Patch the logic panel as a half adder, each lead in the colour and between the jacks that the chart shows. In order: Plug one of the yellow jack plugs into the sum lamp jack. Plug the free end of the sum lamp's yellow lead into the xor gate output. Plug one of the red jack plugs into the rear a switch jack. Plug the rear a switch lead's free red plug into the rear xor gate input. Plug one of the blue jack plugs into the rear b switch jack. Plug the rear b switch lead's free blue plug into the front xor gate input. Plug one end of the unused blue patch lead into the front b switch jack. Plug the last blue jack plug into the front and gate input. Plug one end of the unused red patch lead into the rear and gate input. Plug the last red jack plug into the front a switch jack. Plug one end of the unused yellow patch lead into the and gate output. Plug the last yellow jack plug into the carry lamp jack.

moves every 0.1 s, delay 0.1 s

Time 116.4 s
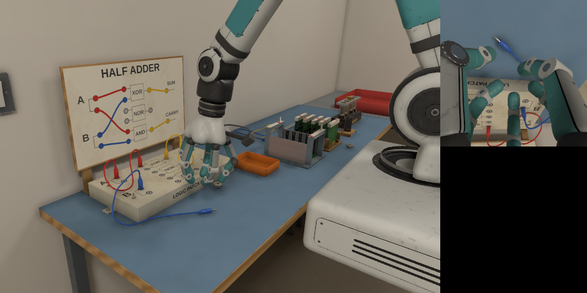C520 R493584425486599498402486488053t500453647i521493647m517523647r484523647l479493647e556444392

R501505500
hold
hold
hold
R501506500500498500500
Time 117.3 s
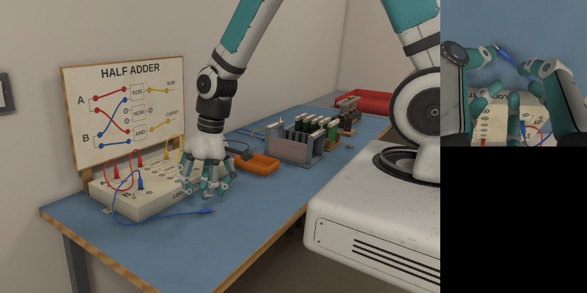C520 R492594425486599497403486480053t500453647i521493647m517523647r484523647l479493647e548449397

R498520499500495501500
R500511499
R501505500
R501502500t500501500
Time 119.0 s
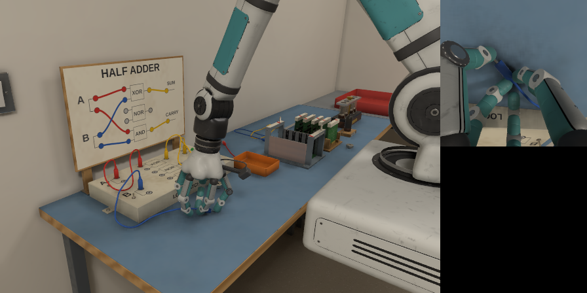C520 R491603425486599496405485474054t500452647i509498647m517523647r484523647l491498647e543452400

Rt500500499i481503488l517502490
Rt500502498i480502487l519501488
hold
Rt500502500i495499497l504498497
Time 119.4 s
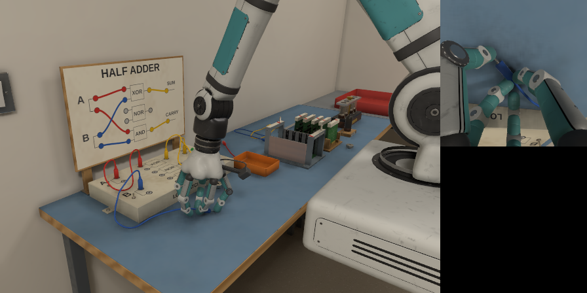C520 R491603425486599496405485474053t500453646i509499647m517523647r484523647l492499647e543453400

R502493501i492498496l505497496
R502486501t500501501i489498494l505496496
R503479501t500500501i487499492l509497494
R503476500t500499500i485501491l513499492
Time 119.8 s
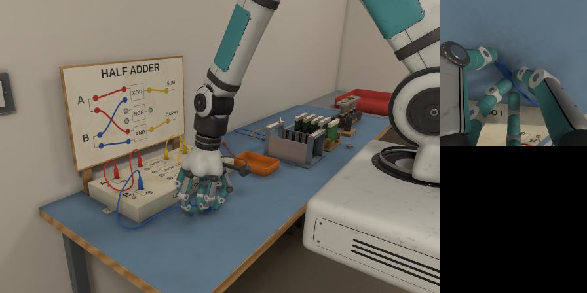C520 R491599425486599496405485474052t500454647i508496647m517523647r484523647l490496647e546450398

R503478500i484503490l517502491
R502483500
R502491501
hold
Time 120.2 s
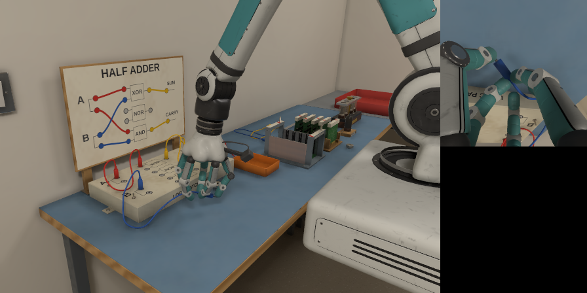C520 R492591425486599496405485474053t500453647i508496646m517523647r484523647l491496647e551447395

R501499500i496503498l506504497
Ri495505497l509506496
Ri492506496l512507494
Ri489505494l515505492
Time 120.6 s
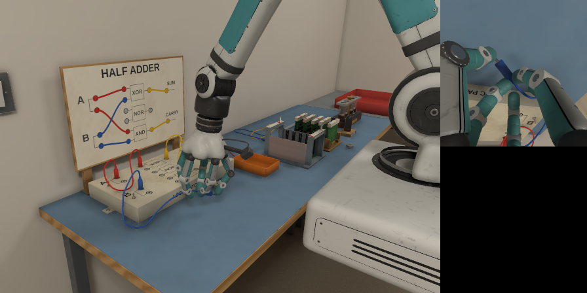C520 R492591425486599496405485474053t500453647i510499647m517523647r484523647l491500647e551447395

Ri485502492l517502490
Rt500504500i485498492m497497500r502497500l515498491
Rt500517503i481498489m494492501r505492501
Rt500514505r505492501l515499491
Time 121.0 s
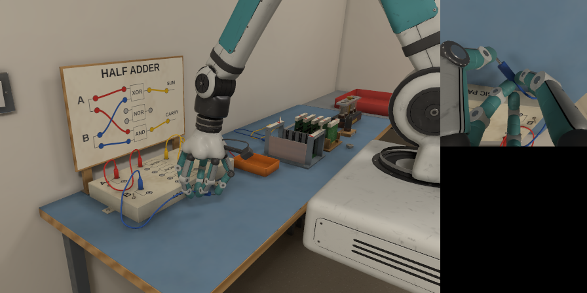C520 R492591425486599496405485474050t500455647i510501647m516522647r484522647l493501647e551447395

Rt500516502i482501488m494492500r506492500l516501489
Rt500519499i483501489m494492500r506492500
Rt500521497m494492499r506492499
Rt500519497m494492499r505492499l516501490
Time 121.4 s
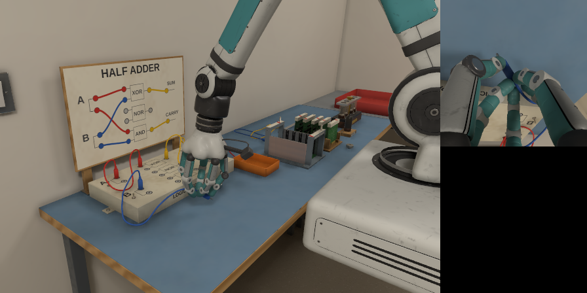C520 R492591425486599496405485474022t500476650i509500647m510514648r490514648l492500646e551447395

Rt500522493
hold
Rt500514494m497493497r503495497
Rm496491495r506492495
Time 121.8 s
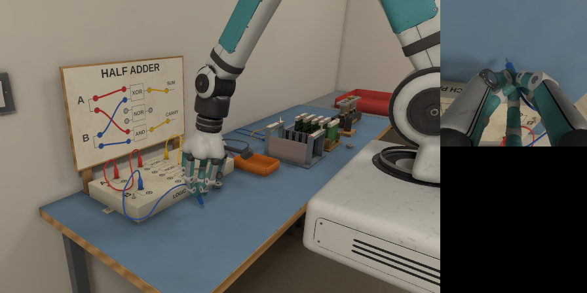C520 R492591425486599496405485474009t500490648i505501644m507512650r492511649l496501644e551447395

hold
hold
hold
hold
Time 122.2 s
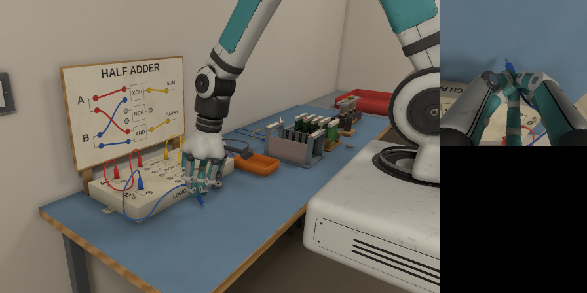C520 R492591425486599496405485474008t500491649i505501644m507512649r493511649l496501644e551447395

hold
hold
hold
hold
R502493500
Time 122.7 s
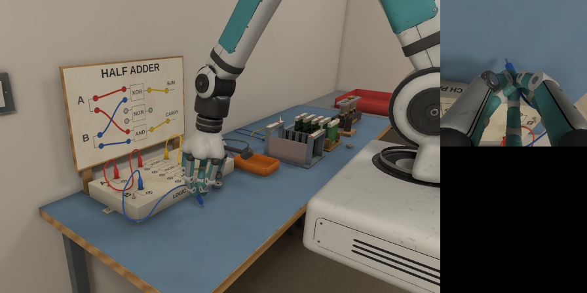C520 R492591425486599496405485474008t500491649i505501644m507512649r493510649l496501644e551447395

R501485500
R500474502
R498466505500499500500
R492464512499497501500
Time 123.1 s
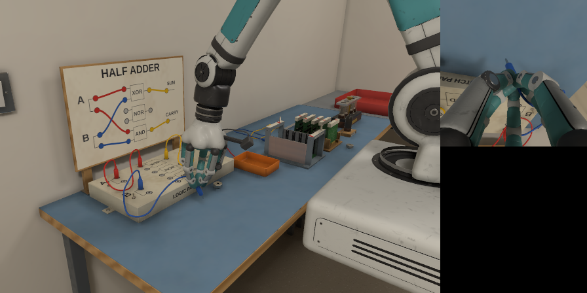C520 R491581426486599496405485473008t500491649i505501644m507512649r493510649l496501644e557443391

R484466520498496501500
R475476530497494502500
R468486539496492503500
R463494546495490504500
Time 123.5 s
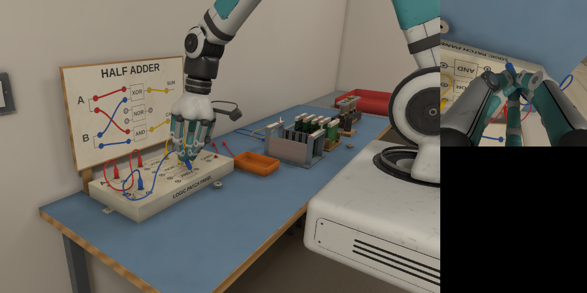C520 R481571438484598490408481466008t500491649i505501644m507512649r493510649l496501644e555446396

R460498549495489506500
R460500549494489509500
R462501547492490512500
R468505542492492514500
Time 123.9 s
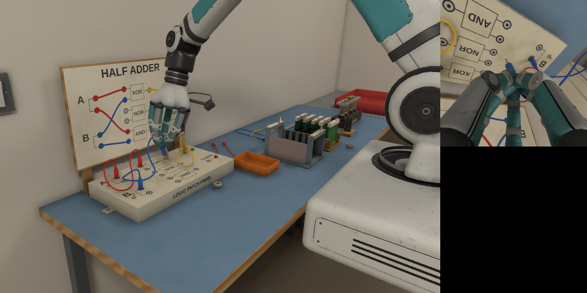C520 R463571458476594477417468454008t500490649i505501644m507512649r493510649l496501644e543459412

R474510535492494514500
R482513524494496512500
R489514515496498508500
R495512506498499504500
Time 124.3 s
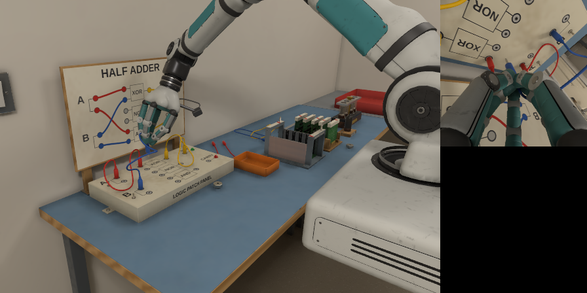C520 R454576469463587466427451453008t500490649i505501644m507512649r493510649l496501644e538471424

R499509501500500502500
R501504499
hold
hold
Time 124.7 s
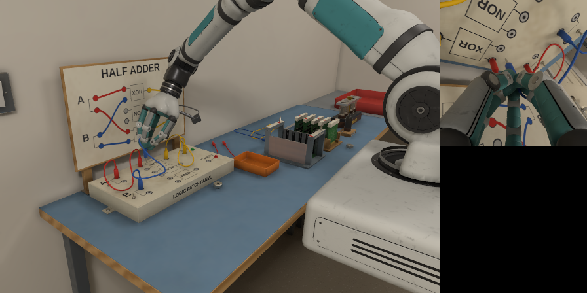C520 R453578469462586466428449453008t500490649i505501644m507512649r493510649l496501644e537473425

hold
hold
hold
hold
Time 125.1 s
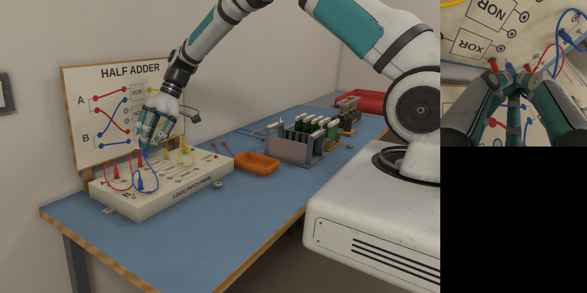C520 R453578469462586466428450453008t500490649i505501644m507512649r493510649l496501644e537473425

R504502501
R507505501500500499500
R507507501500500498500
R505507501
R502506500500499499500
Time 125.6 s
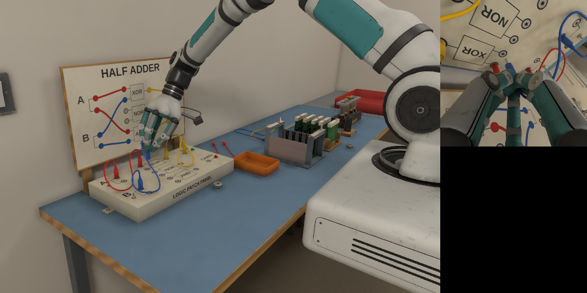C520 R455581470463587466427451453008t500490649i505501644m507512649r493510649l496501644e537474426

R499504499
hold
hold
hold
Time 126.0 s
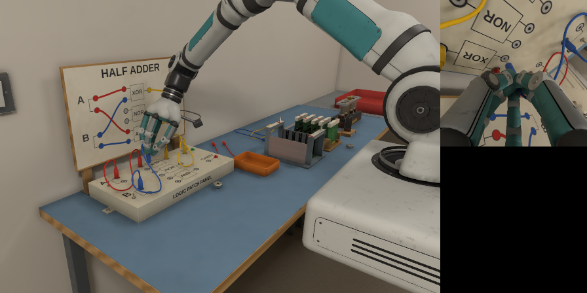C520 R455583470464587466427451452008t500490649i505501644m507512649r493510649l496501644e536475426

R500500500
R498502500
R497503499
R497503499
R498503499
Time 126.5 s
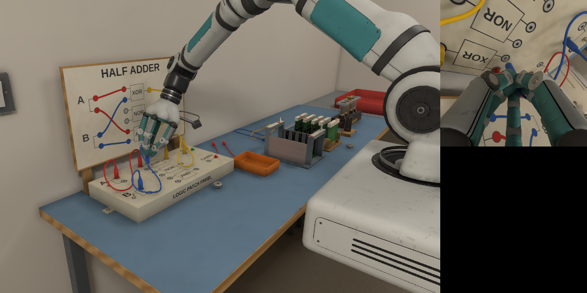C520 R454584470464587466427451452008t500490649i505501644m507512649r493510649l496501644e535476427

R499504499
R501504500
R502503500
R502502500
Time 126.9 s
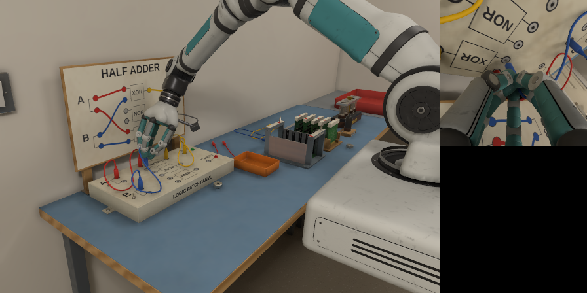C520 R453586469464587466427451452008t500490649i505501644m507512649r493510649l496501644e535477427

hold
hold
hold
R502502500
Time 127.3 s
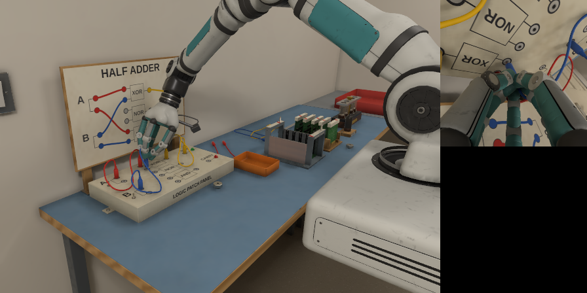C520 R453586469464587466427451452008t500490649i505501644m507512649r493510649l496501644e535477427

R503505500
R502508500
R501511500
R501512499
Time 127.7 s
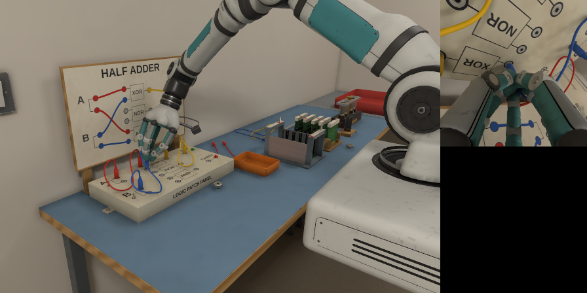C520 R454588470464587466427451452008t500491649i505501644m508512649r493511649l496501644e534479428

R501511499500501500500
R501511499
hold
hold
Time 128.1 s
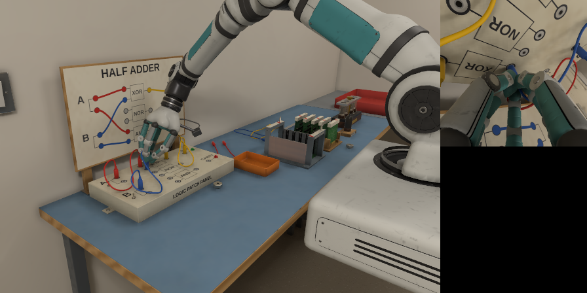C520 R454589470463587466427450453009t500492648i506503644m509513650r493512649l495502644e534479429

hold
R500505498
R500502498
R500498498
R500495498
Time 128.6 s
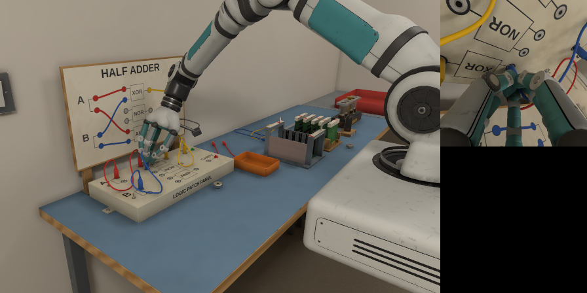C520 R454589470464587466427451453009t500492648i505501644m509512650r492511649l496501644e534479428

hold
R501496499
hold
hold
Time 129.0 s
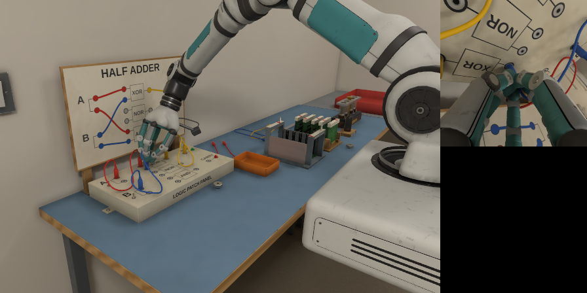C520 R454588470464587466427451453008t500491649i505501644m509511649r492510649l496501644e535478428

Rt500500497i505496501m505507501r496506500l495496501
Rt500487499i509495501m506508500r494508500l491495501
Rt500487499
Rt500487498i510495502m505508500r494508500l491496501
Rt500484498i511496502m504507499r494508499l489496502
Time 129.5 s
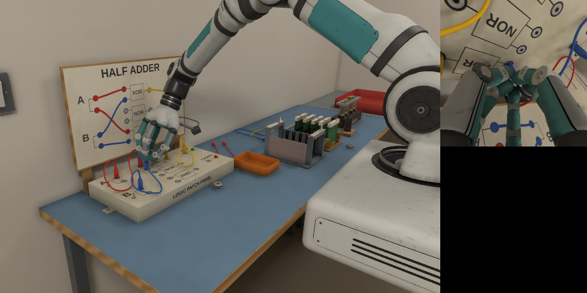C520 R454588470464587466427451453026t500479648i512496645m514517649r488517648l489497645e535478428

Rt500481499i508497502m502505498
Rt500479500r497504499
hold
hold
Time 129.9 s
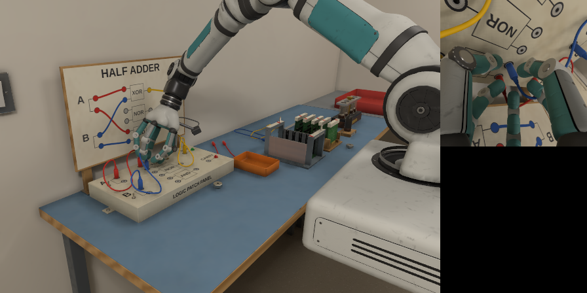C520 R454588470464587466427451453048t500458646i520493647m516522647r484522647l480494646e535478428

hold
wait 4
R500499499
hold
hold
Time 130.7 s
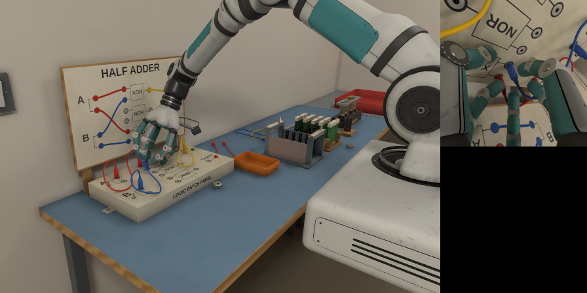C520 R453588470464587466427451453052t500453646i521493647m516522647r484522646l479493646e535478428

hold
R501496500
R501491500
R501481500
R501472499
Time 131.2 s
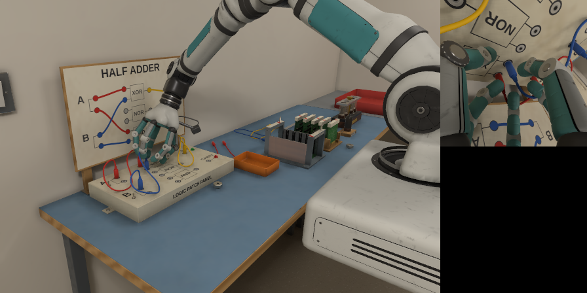C520 R453586470464587466427451453052t500453646i521493647m516522647r484522646l479493646e535476427

R501461500
R503453499
R510451499503499497500
R518455499506500493500
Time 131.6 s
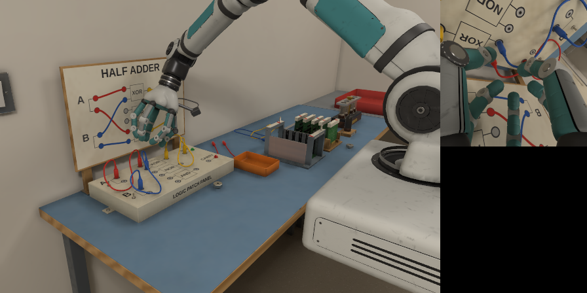C520 R454569470464587467426452453053t500453646i521493647m516523647r483523647l479493646e540467422

R528465502508503489500
R536476506508508486500
R544487515507516484500
R548495524506524483500
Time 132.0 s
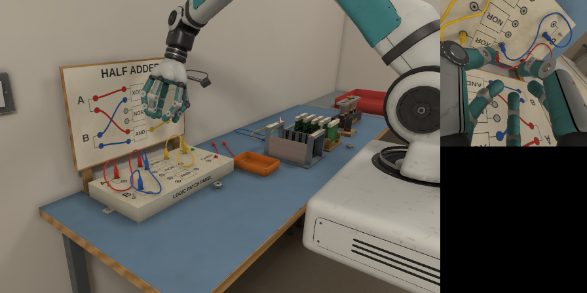C520 R467556472477595480416470455053t500453646i521493647m517523647r483523647l479493646e547457415

R549499534503533485500
R546500542501540488500
R545500547500544490500
R544500547500545491500
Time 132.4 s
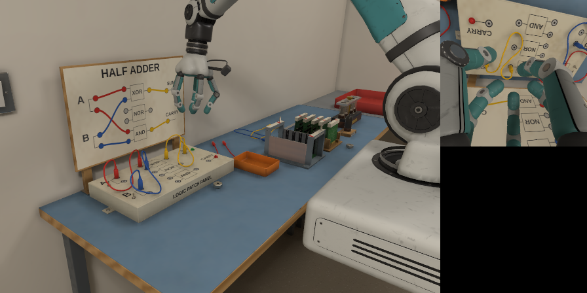C520 R487555487490599491401490502053t500453646i521493647m517523647r483523647l479493646e552457418

R544500546501545492500
R542499545502544493500
R536499539503539495500
R529499531503532496500
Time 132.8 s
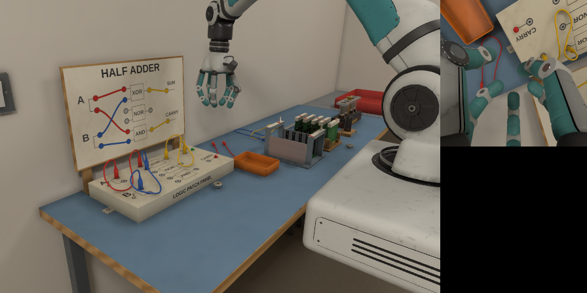C520 R505555507497600497422500562053t500453646i521493647m516523647r483523647l479493646e556461426

R521500521502522497500
R514499514501514498500
R507499506501507499500
hold
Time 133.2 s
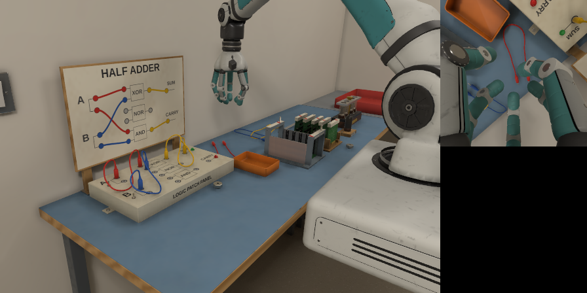C520 R513555516500600499443501582053t500453646i521493647m516523647r483523647l479493646e557464429

hold
hold
hold
hold
R500499499
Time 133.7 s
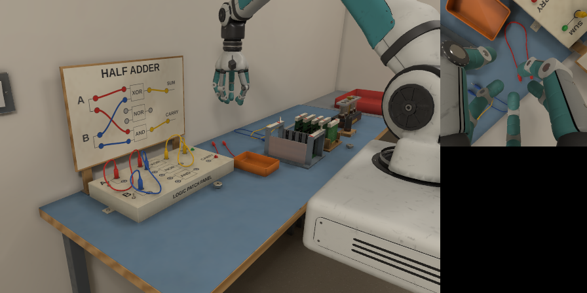C520 R513555516500600500444500583053t500453646i521493647m516523647r483523647l479493646e557463429

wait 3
B500497500
B500487500
B499474500
B499461500
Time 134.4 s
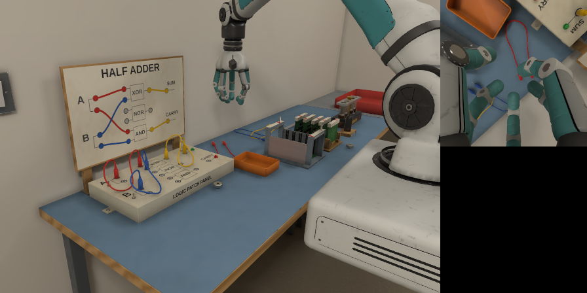C520 R515555520500600500444500583053t500453646i521493647m517523647r483523647l479493646e560463433

B499450500
R502500500 B500442500
B499437500
B499436500
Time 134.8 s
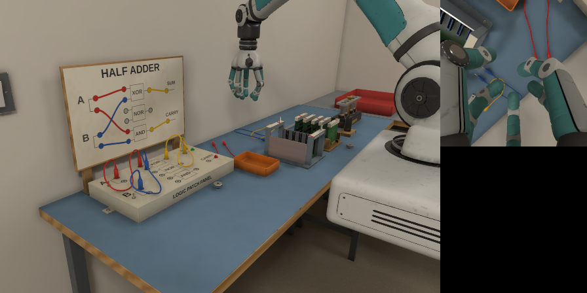C520 R531556539500600500444500583053t500453646i521493647m516523647r483523647l479493646e575463452

B499439500
B499444500
B499452500
B499462500
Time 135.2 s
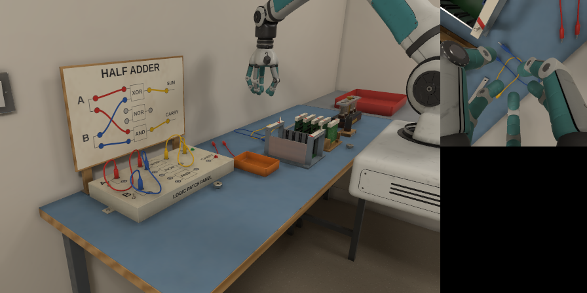C520 R546556558500600500444500583053t500453646i521493647m516523647r483523647l479493646e590463471

B500475499
B500488500
hold
hold
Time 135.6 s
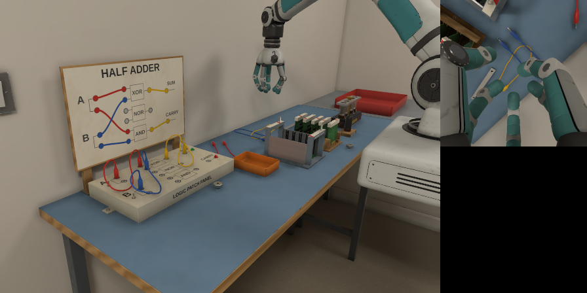C520 R550556563500600500444500583053t500453646i521493647m516523647r483523647l479493646e594463476

hold
hold
hold
hold
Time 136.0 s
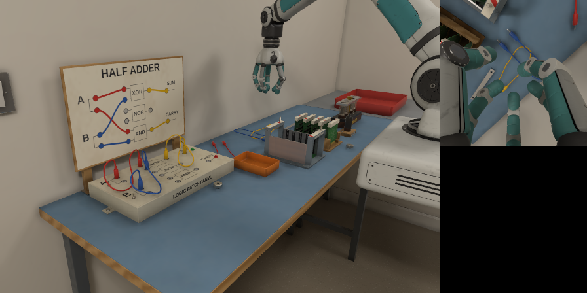C520 R550556563500600500444500583053t500453646i521493647m516523647r483523647l479493646e594463476

hold
hold
R500505499501500501500
R500512499501499502500
R500522498502498503500
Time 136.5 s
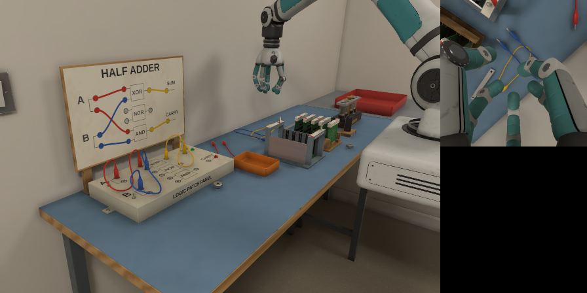C520 R550557563499600501444499583053t500453646i521493647m516523647r483523647l479493646e594463476

R499532498502498505500
R499541498503498506500
R499546498504498507500
R499543498504498506500
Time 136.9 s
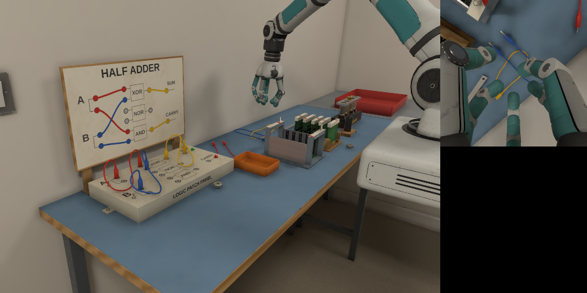C520 R549572563492600504441492581053t500453646i521493647m516523647r483523647l479493646e594465478

R499535498503498504500
R499523499502499503500
R500513499
R500505499
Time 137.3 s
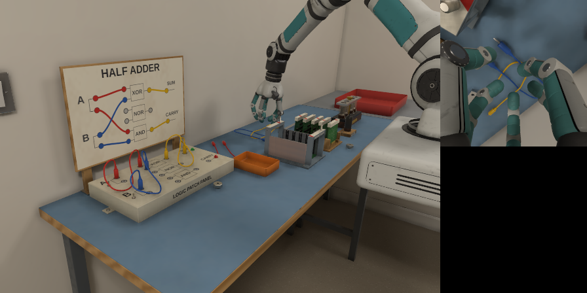C520 R548586563486599507440486579053t500453646i521493647m516523647r483523647l479493646e593468481

hold
hold
R501499499
R501500499
R501506500
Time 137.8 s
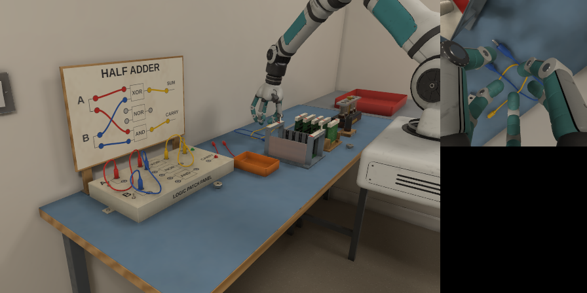C520 R548587562486599507441486579053t500453646i521493647m516523647r483523647l479493646e593469481

R500514500
R499524501
R499531500
R499529500
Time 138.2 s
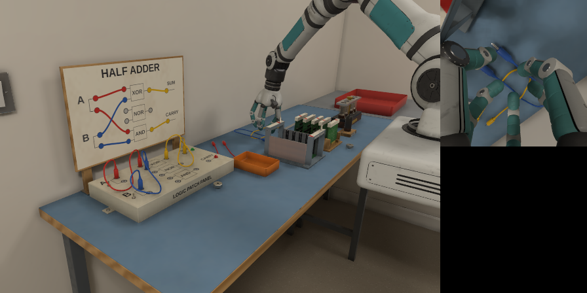C520 R547596563486599506440487579053t500453646i521493647m516523647r483523647l479493646e591474485

R499520500
R499511500
R499506500
hold
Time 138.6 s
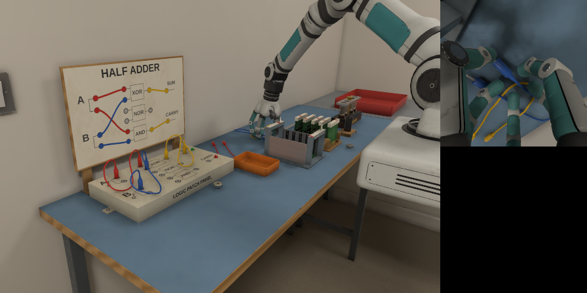C520 R547603564486599507440486579053t500453646i521493647m516523647r483523647l479493646e590478487

Rt500501500
R501500499
Rt500502501
Ri491503500l509503500
hold
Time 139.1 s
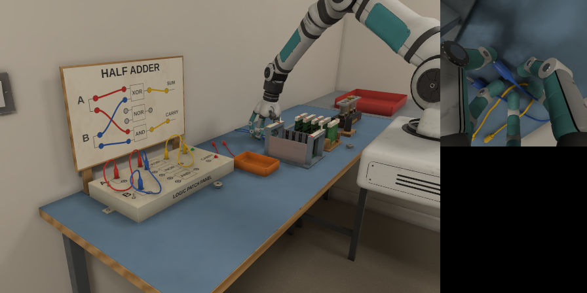C520 R547603563486599507440486579052t500454647i521493647m517523647r483523647l479493647e590478487

Ri491503500l509503500
Rt500499499i490503498l510503498
hold
Rt500498498
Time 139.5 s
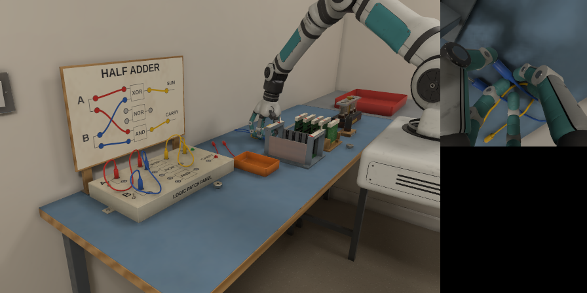C520 R547603563486599507441486579052t500454647i510496647m516523647r483523647l490497647e590478487

Rt500498499i493503497l507502498
Ri490504495l510503496
Rt500499501i487505493l513504494
Rt500501502i484504491l516503492
